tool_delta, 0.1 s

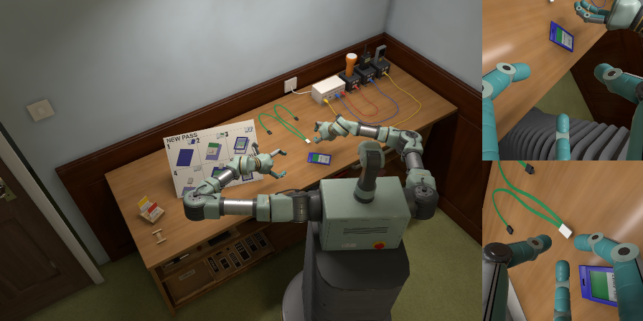R 287 1471 1451, -33 75 57, 37 66 -65, 30, tips 0 -23 146, 20 12 146, -20 11 146. L 80 1399 1215, 68 54 50, 43 -84 33, 81, tips 0 48 147, 42 -24 147, -42 -24 147. Base. Camera 1569, -5 75 66, 100 7 0

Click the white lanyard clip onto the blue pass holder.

R484489541498503503501t500499500i500500500m500500500 L500500500500500500499t500500500i500500500m500500500 B500500500
